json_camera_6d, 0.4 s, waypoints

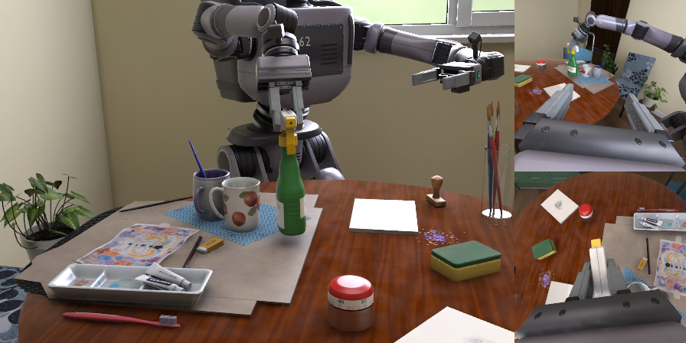R 54 -88 1002, 8 94 -34, -100 6 -7, 28. L 433 -224 1406, -88 26 -40, -46 -23 86, 94. Camera 425, -3 -96 -28
{"right": {"position": [0.054, -0.088, 1.002], "rotation": [0.044, -0.346, -0.937, -0.996, 0.057, -0.068], "gripper": 0.028}, "left": {"position": [0.433, -0.224, 1.406], "rotation": [-0.129, -0.940, -0.316, -0.460, -0.226, 0.859], "gripper": 0.094}}

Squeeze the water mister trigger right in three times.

{"right": {"position": [0.051, -0.066, 0.994], "rotation": [0.030, -0.351, -0.936, -0.997, 0.053, -0.052], "gripper": 0.000}, "left": {"position": [0.433, -0.225, 1.406], "rotation": [-0.128, -0.940, -0.315, -0.459, -0.225, 0.859], "gripper": 0.094}}
